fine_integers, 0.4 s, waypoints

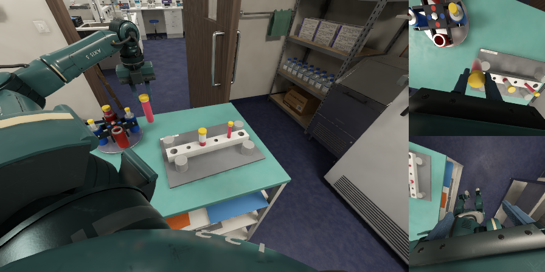R 310 -168 555, 0 0 -100, 0 -100 0, 110. L 333 574 248, 1 1 -100, 88 -48 1, 33. Base. Head 42 43. Camera 91 56 549, 54 49 -68, 67 -74 0
30976,-16778,55492,-31406,-3,34,11000,33311,57380,24756,-27045,-15950,-281,3340,0,0,0,7343,7503

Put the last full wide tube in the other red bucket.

30966,-16787,55496,-31412,-1,27,11000,22528,67567,22371,-25951,-17606,-202,2348,9,-2,-4,7321,7499
